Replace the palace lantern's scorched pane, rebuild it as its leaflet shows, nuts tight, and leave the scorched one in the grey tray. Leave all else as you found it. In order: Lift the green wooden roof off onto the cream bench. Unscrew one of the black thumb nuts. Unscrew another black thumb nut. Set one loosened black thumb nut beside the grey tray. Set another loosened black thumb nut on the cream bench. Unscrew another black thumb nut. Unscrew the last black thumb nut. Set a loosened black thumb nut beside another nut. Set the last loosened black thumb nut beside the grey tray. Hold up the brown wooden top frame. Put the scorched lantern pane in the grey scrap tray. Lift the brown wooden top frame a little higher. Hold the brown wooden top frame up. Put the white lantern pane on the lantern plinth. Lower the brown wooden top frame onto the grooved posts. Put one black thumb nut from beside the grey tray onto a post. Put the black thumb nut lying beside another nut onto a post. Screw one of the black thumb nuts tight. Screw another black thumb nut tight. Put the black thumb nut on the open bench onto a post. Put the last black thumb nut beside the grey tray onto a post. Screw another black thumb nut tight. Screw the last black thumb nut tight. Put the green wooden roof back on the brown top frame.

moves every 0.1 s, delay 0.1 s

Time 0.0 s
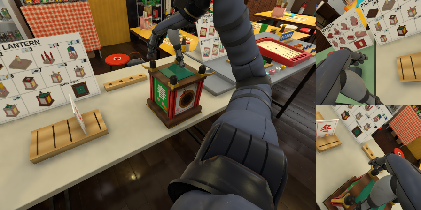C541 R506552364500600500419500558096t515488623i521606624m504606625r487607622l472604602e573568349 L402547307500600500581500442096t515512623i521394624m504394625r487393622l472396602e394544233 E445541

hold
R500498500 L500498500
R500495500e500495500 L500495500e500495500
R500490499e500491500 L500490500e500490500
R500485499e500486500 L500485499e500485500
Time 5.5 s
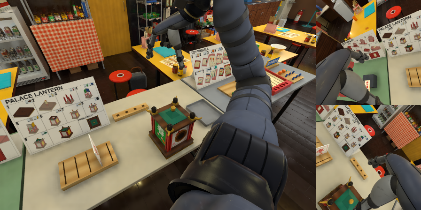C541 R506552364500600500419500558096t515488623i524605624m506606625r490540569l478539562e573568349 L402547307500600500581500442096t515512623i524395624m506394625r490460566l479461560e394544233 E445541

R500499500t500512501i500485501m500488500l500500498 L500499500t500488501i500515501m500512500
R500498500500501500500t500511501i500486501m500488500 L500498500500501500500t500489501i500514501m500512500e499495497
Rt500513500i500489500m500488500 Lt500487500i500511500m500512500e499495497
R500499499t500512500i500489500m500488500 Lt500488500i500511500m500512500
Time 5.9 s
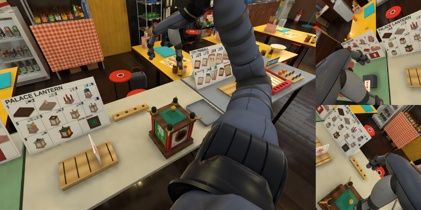C541 R506552364500600500419500559079t515499624i524591626m506595625r490540566l479539560e573567349 L402547307500600500581500441079t515501624i524409626m506405625r490460566l479461560e394543232 E445541

Rt500513500i500489500m500488500 Lt500487500i500511500m500512500
Rt500513500i500489500m501488500 Lt500487500i500511500m500512500
Rt500511500i500494500m501488500 Lt500489500i500505500m500512500
Rt500508500i500495500m500495500 Lt500492500i500505500m500505500
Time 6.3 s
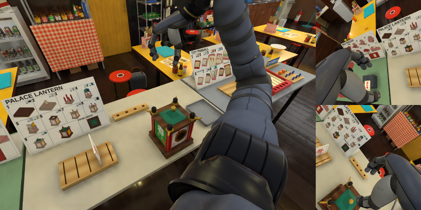C541 R506552364500600500419500559050t515514624i524578626m506580625r490540566l479539560e573567349 L402547307500600500581500441050t515486624i524422626m506420625r490460566l479461560e394543232 E445541

Rt500502500i500496500m500495500 Lt500498500i500504500m500505500
Rt500502500 Lt500498500
Rt500506499i500496499m500495499r500500499l500500499 L499502499500501500500t500494499i499504499m500505499l500500499
Rt500501500i500499500m500499500l501500500 L496507496499505499500t500499500i500501500m500501500l501500500
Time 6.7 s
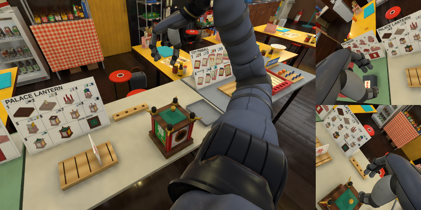C541 R506552364500600500419500559040t515519624i524573626m506574625r490540566l479539560e573567349 L402547307500600500581500441039t515481624i524427626m506426625r490460566l479461560e394543232 E445541

Rt500501500 L491514492498510498500t500499500
Rt500498500i500501500l500500501 L487522487497515498500t500502500l500500501e485515476
Rt500499500 L485530481496520498500e482522468
L486537476497523497500e482529463
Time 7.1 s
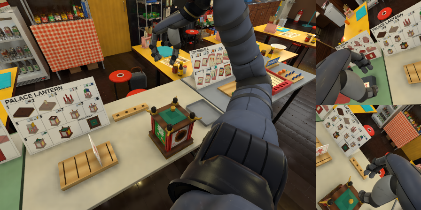C541 R506552364500600500419500559037t515521624i524572626m506573625r490540566l479539559e573567348 L399553304502600496571496430037t515479624i524427626m506427625r490460566l479461559e390548226 E445541

L488542471498526497500e483532455
L491544466498528498500e486533449
L495545463500529498500e491533446
L501544461501528498500e496532444
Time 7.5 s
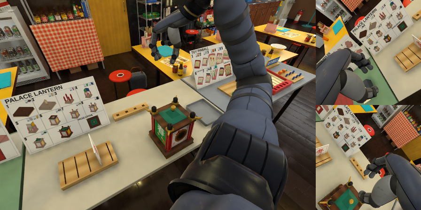C541 R506552364500600500419500559038t515520624i524573625m506573625r490540566l478539560e573567349 L393573289502600491534491406038t515480624i524427626m506427625r490460566l478461560e382565200 E445541

L506542459502527499500e501527444
L509537461503525500500e504519445
L512531464504521500500e508516450
L513526469504518499500e510513457
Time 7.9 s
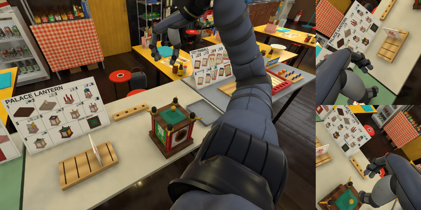C541 R506552364500600500419500559038t515520624i524573625m506573625r490540566l478539560e573567349 L396591272500600495494495400038t515480624i524427626m506427625r490460566l478461560e383575177 E445541

L512520475503514499500e509506465
L510514481502510500500e507503475
L507508489502506500500e505502485
L503504495501503499500e502499493
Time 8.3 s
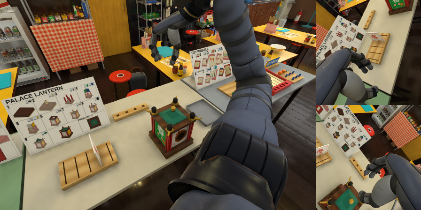C541 R506552364500600500419500559038t515520624i524573625m506573625r490540566l478539560e573567349 L401599262499600500475499403038t515480624i524427626m506427625r490460566l478461560e386577165 E445541

Le500498498
hold
hold
hold
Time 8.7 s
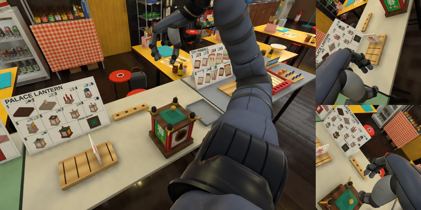C541 R506552364500600500419500559038t515520624i524573625m506573625r490540566l478539560e573567349 L401599261500600500474500404038t515480624i524427626m506427625r490460566l478461560e387576164 E445541

B500500502
B500500508
B500500516
B500500524
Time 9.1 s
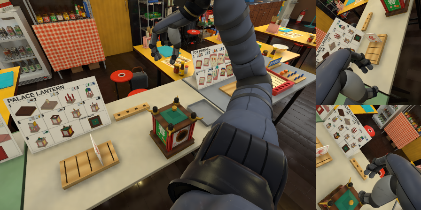C541 R505552364500600500419500559038t515520624i524573625m506573625r490540566l478539560e573567349 L401599261500600500474500404038t515480624i524427626m506427625r490460566l478461560e386576164 E445541

B500500532
R498499499 B500500539
B500500545
L500500499 B500500551
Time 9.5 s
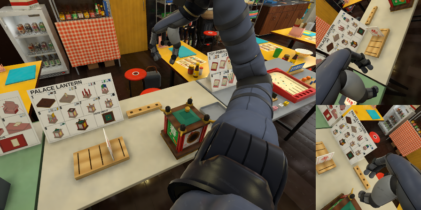C541 R505551364500600500419500559038t515520624i524573625m506573625r490540566l478539560e573566349 L401599261500600500474500404038t515480624i524427626m506427625r490460566l478461560e386576164 E445541

R500500500 B500500557
B500500563
B500500568
R499500499 L499500499 B500500572
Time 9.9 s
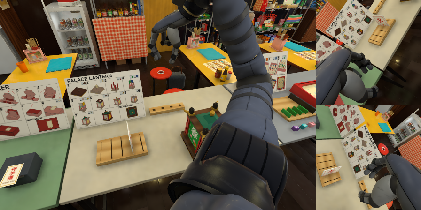C541 R505551364500600500419500559038t515520624i524573625m506573625r490540566l478539560e573566349 L401599261500600500474500404038t515480624i524427626m506427625r490460566l478461560e386576164 E445541

B500500575
B500500577
B500500579
B500500581
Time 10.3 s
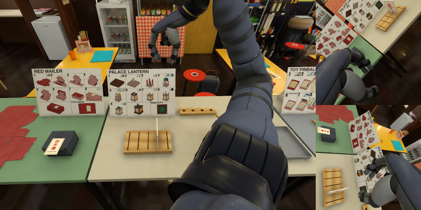C541 R505552364500600500419500559038t515520624i524573625m506573625r490540566l478539560e573566349 L401599261500600500474500404038t515480624i524427626m506427625r490460566l478461560e387576164 E445541

B500500582
B500500581
B500500580
B500500579
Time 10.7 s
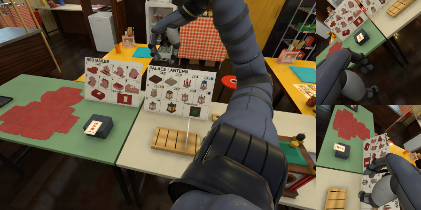C541 R505552364500600500419500559038t515520624i524573625m506573625r490540566l478539560e573566349 L401599261500600500474500404038t515480624i524427626m506427625r490460566l478461560e387576164 E445541

L501499499 B500500576
B500500572
B500500568
B500500564
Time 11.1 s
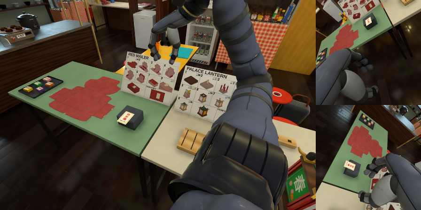C541 R505552364500600500419500559038t515520624i524573625m506573625r490540566l478539560e573566349 L401599261500600500474500404038t515480624i524427626m506427625r490460566l478461560e387576163 E445541

B500500559
B500500553
R501500500 L500500501 B500500547
B500500540
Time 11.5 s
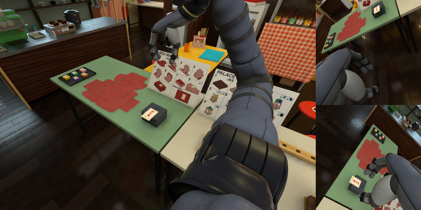C541 R505552364500600500419500559038t515520624i524573625m506573625r490540566l478539560e573566349 L401599261500600500474500404038t515480624i524427626m506427625r490460566l478461560e387576164 E445541

B500500532
R501500500 L501500500 B500500525
B500500518
R502500500 L501500501 B500500510
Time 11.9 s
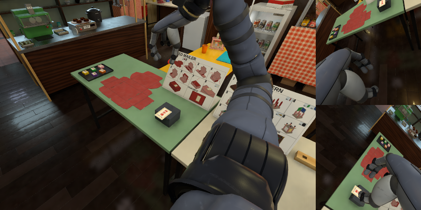C541 R505552364500600500419500559038t515520624i524573625m506573625r490540566l478539560e573567349 L401599261500600500474500404038t515480624i524427626m506427625r490460566l478461560e387576164 E445541

B498500503
B491500500
B480500499
B468500499
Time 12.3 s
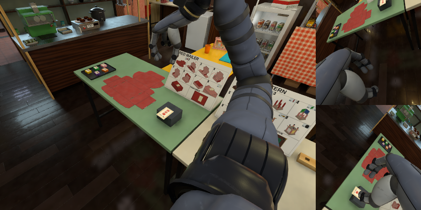C541 R506552364500600500419501559038t515520624i524573625m506573625r490540566l478539560e575567347 L402600261501600500474500404038t515480624i524427626m506427625r490460566l478461560e388576163 E445541

B457500500
B449500500
B443500500
B438500500
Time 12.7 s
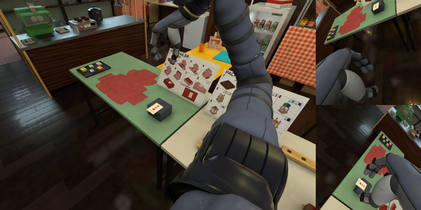C541 R506552364500600500419500559038t515520624i524573625m506573625r490540566l478539560e573567349 L401599262500600500474500404038t515480624i524427626m506427625r490460566l478461560e386576164 E445541

B437500500
B438500500
B441500500
B446500499
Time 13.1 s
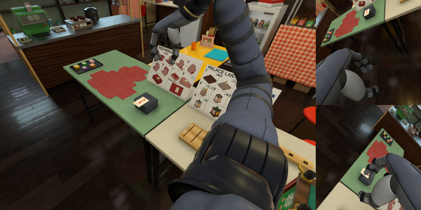C541 R505551364500600500419500559038t515520624i524573625m506573625r490540566l478539560e572567349 L401599262500600500474500404038t515480624i524427626m506427625r490460566l478461560e386576164 E445541

B454500499
B464500500
B475500500
B487500500
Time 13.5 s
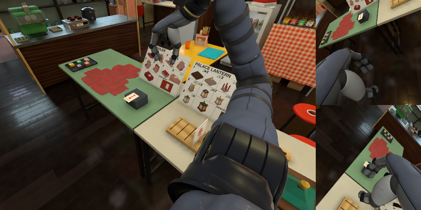C541 R505551364500600500419499559038t515520624i524573625m506573625r490540566l478539560e572567349 L401599262500600500474500404038t515480624i524427626m506427625r490460566l478461560e385576165 E445541

B496500499
B500500495
B501500489
B501500482
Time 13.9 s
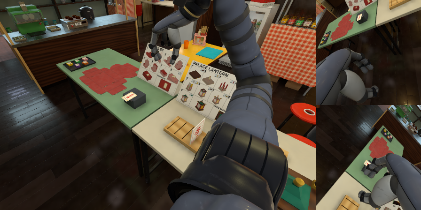C541 R506552364500600500419500559038t515520624i524573625m506573625r490540566l478539560e574567348 L402600261500600500474500404038t515480624i524427626m506427625r490460566l478461560e387576164 E445541

B500500476
L502499500 B500500471
R501500500 B500500466
R500500501 B500500460
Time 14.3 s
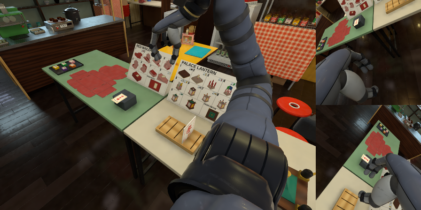C541 R506552364500600500419500559038t515520624i524573625m506573625r490540566l478539560e573567349 L401599262500600500474500404038t515480624i524427626m506427625r490460566l478461560e386576164 E445541

B500500455
L501500501 B500500450
B500500446
B500500442
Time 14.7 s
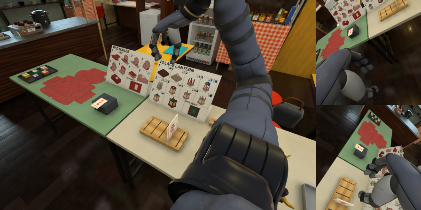C541 R506552364500600500419500559038t515520624i524573625m506573625r490540566l478539560e573567349 L402599262500600500474500404038t515480624i524427626m506427625r490460566l478461560e386576164 E445541

R501500500 B500500438
B500500433
B500500430
B500500427
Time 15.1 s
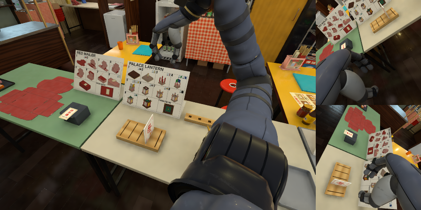C541 R506552364500600500419500559038t515520624i524573625m506573625r490540566l478539560e573567349 L402599262500600500474500404038t515480624i524427626m506427625r490460566l478461560e387576164 E445541

B500500425
R501500499500501500500 B500500422
B500500420
B500500418
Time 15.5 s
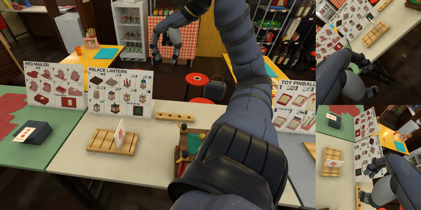C541 R506552364500600500420500559038t515520624i524573625m506573625r490540566l478539560e573567349 L402599262500600500474500404038t515480624i524427626m506427625r490460566l478461560e386576164 E445541

B500500418
B500500417
B500500416
B500500416
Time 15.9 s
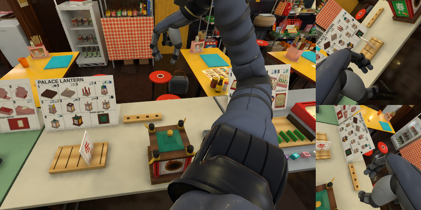C541 R506552364500600500420500559038t515520624i524573625m506573625r490540566l478539560e573567349 L402599262500600500474500404038t515480624i524427626m506427625r490460566l478461560e386576164 E445541

B500500417
B500500418
B500500419
B500500421
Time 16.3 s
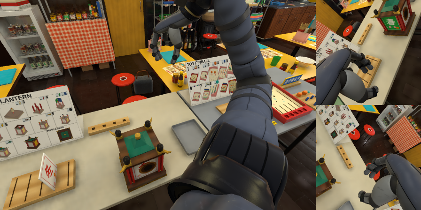C541 R506552364500600500420500559038t515520624i524573625m506573625r490540566l478539560e569567350 L402599262500600500474500404038t515480624i524427626m506427625r490460566l478461560e388576160 E445541

B500500423
B500500426
B500500429
B500500433
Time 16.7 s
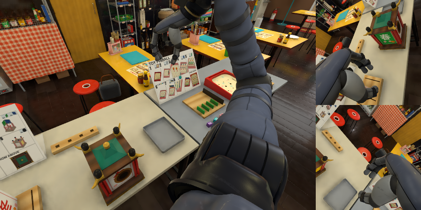C541 R506552364500600500420500559038t515520624i524573625m506573625r490540566l478539560e573567349 L402599262500600500474500404038t515480624i524427626m506427625r490460566l478461560e386576164 E445541

B500500436
R499499500 B500500440
B500500444
B500500449
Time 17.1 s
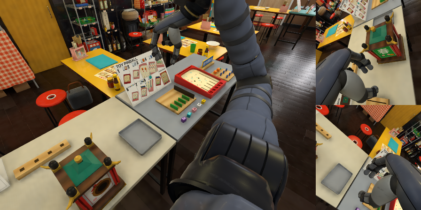C541 R506551364500600500420500559038t515520624i524573625m506573625r490540566l478539560e573567349 L402599262500600500474500404038t515480624i524427626m506427625r490460566l478461560e386576164 E445541

B500500454
B500500459
R499500499 B500500464
L499500499 B500500470
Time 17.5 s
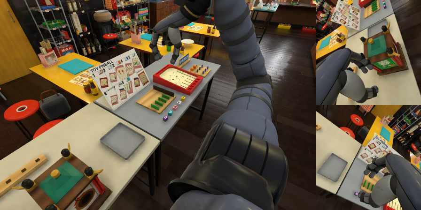C541 R506552364500600500420500559038t515520624i524573625m506573625r490540566l478539560e573567349 L402599262500600500474500404038t515480624i524427626m506427625r490460566l478461560e386576164 E445541

B500500475
R500500500500499500500 B500500481
B500500487
R499500499 L500500499 B500500493
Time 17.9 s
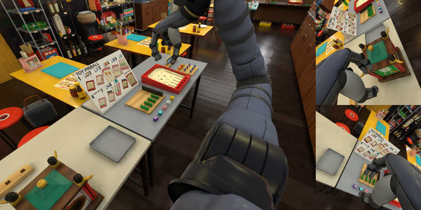C541 R506552364500600500419500559038t515520624i524573625m506573625r490540566l478539560e573567349 L401599262500600500474500404038t515480624i524427626m506427625r490460566l478461560e386576164 E445541

hold
hold
hold
E513503
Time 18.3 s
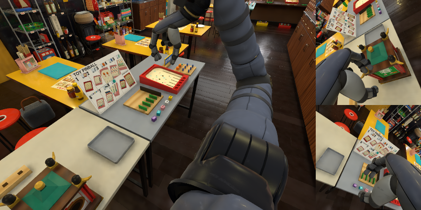C541 R506552364500600500419500559038t515520624i524573625m506573625r490540566l478539560e573567349 L401599262500600500474500404038t515480624i524427626m506427625r490460566l478461560e387576164 E445541

E538510
E572519
E603528
E625534
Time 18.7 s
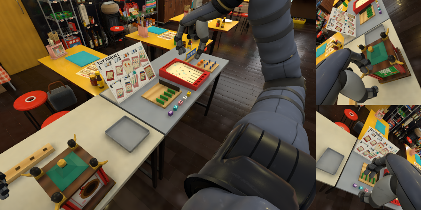C544 R531551361500600500432500573038t515520624i524573625m506573625r490540566l478539560e594566333 L409598280500600500455500410038t515480624i524427626m506427625r490460566l478461560e375575188 E456544

E633536
E627534
E606528
E574520
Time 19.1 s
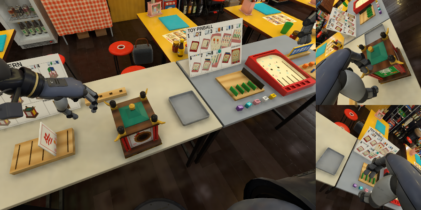C553 R595548326500600500482500598038t515520624i524573625m506573625r490540566l478539560e634563268 L449596323500600500414500448038t515480624i524427626m506427625r490460566l478461560e371573263 E489553

hold
hold
hold
hold
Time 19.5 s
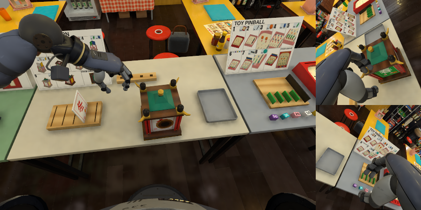C556 R611547306500600500501500600038t515520624i524573625m506573625r490540566l478539560e638563242 L467595332500600500406500466038t515480624i524427626m506427625r490460566l478461560e379572287 E500556

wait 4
R500501500
R499503502500499500500
R497506505500497501500
R495508507499496501500e499505505
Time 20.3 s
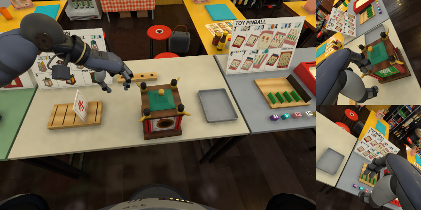C556 R611548307500600500500500600038t515520624i524573625m506573625r490540566l478539560e638563242 L468595332500600500406500466038t515480624i524427626m506427625r490460566l478461560e379572288 E500556

R493510510499495501500e499506506
R492512512499493501500e499507505
R490515513499492502500e498509506
R487517514500491502500e497510508
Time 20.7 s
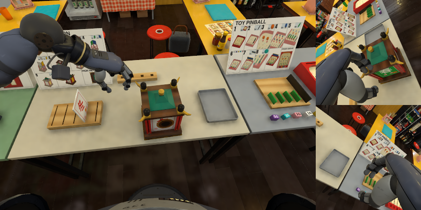C556 R607554312497600498489502599038t515520624i524573625m506573625r490540566l478539560e637566245 L468595332500600500406500466038t515480624i524427626m506427625r490460566l478461560e379572288 E500556

R484518516500490502500e497510509
R481519517500489502500e496510513
R478520518500488502500e496511513
R474521519500487502500e496510514
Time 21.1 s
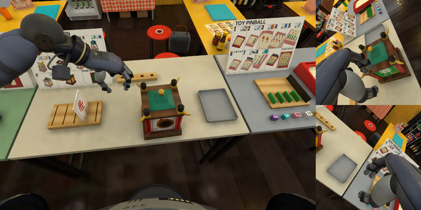C556 R599563320495600497472502596038t515520624i524573625m506573625r490540566l478539560e636570249 L468595332500600500406500466038t515480624i524427626m506427625r490460566l478461560e379572288 E500556

R472521518500486502500e495511516
R469521517501486502500e494511517
R466521517501485502500
R464521516501484502500e493508519
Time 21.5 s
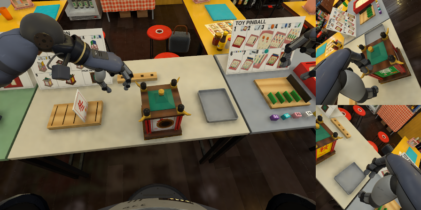C556 R585572327494600495452501588038t515520624i524573625m506573625r490540566l478539560e633574257 L468595332500600500406500466038t515480624i524427626m506427625r490460566l478461560e379572288 E500556

R462520514502484501500e493506519 L500500500
R461519512502484501500e493504519
R461519509502485501500e493503518
R462518507502485501500e493501518
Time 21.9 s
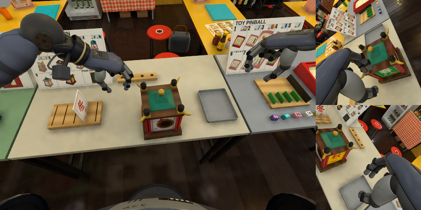C556 R568581333494600496432499573038t515520624i524573625m506573625r490540566l478539560e630576266 L468595332500600500406500466038t515480624i524427626m506427625r490460566l478461560e379572288 E500556

R463517505502485500500e493499518
R465516503502486500500e493498517
R467515501502487499500e494497516
R471515499502488499500e493497515
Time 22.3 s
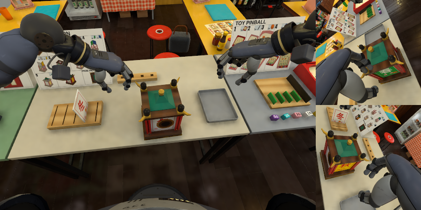C556 R552589335496600497417499556038t515520624i524573625m506573625r490540566l478539560e627575275 L468595332500600500406500466038t515480624i524427626m506427625r490460566l478461560e379572288 E500556

R474513498502489499500e494496513
R478512498502490499500e496493511
R481511498501491499500e496495510
R484509497501493499500e496496509
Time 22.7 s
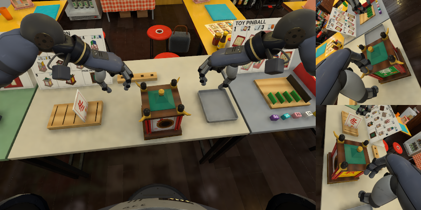C556 R543594334499600499410499544038t515520624i524573625m506573625r490540566l478539560e625573279 L468595332500600500406500466038t515480624i524427626m506427625r490460566l478461560e379572288 E500556

R487508497501494499500e497497507
R491506498501495500500e497498505
R494503499501497500500e498499503
R497502499e499498502
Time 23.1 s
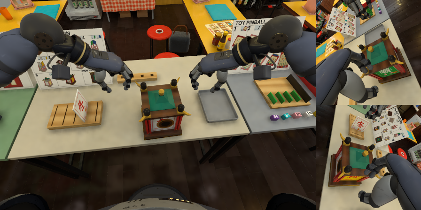C556 R538597333500600500407500536038t515520624i524573625m506573625r490540566l478539560e623572283 L468595332500600500406500466038t515480624i524427626m506427625r490460566l478461560e379572288 E500556

hold
hold
L502500501
L512502504
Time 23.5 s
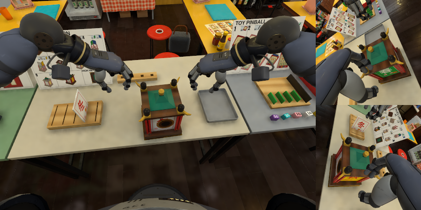C556 R538597333500600500406500535038t515520624i524573625m506573625r490540566l478539560e623571283 L468595332500600500406500466038t515480624i524427626m506427625r490460566l478461560e380572288 E500556

L525504508
L538506512
L547508515
L550508516
